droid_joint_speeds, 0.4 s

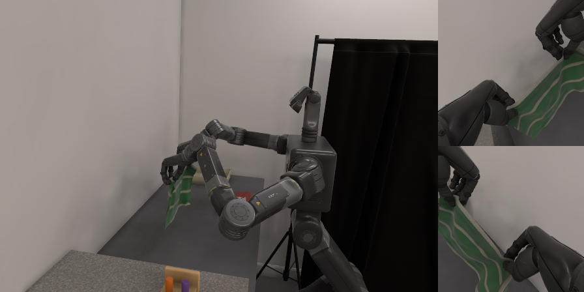R joints 90 22 -73 102 49 -82 60, 533 9 312, 20 6 -98, 94 28 21, 0, tips 15 27 123, 20 40 122, 6 41 122, -12 47 122, -28 49 110. L joints 70 48 -45 113 57 -82 35, 523 193 313, 20 -6 -98, -94 29 -21, 0, tips 16 -40 125, 22 -53 126, 2 -47 125, -13 -47 121, -28 -49 110. Torso joints 315. Base. Camera 178 1270 760, 15 -96 -26, -98 -17 6

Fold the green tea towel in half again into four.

[-0.12, 0.03, -0.05, -0.13, -0.10, 0.18, -0.09, 1.00, 0.000, 0.000, 0.000, 0.000, 0.000, 0.000, 0.000, 0.000, 0.000, 0.000, 0.000, 0.000, 0.000, 0.000, 0.000, -0.09, -0.11, -0.08, -0.15, -0.16, 0.15, -0.04, 1.00, 0.000, 0.000, 0.000, 0.000, 0.000, 0.000, 0.000, 0.000, 0.000, 0.000, 0.000, 0.000, 0.000, 0.000, 0.000, 0.000, 0.000, 0.000, 0.000]
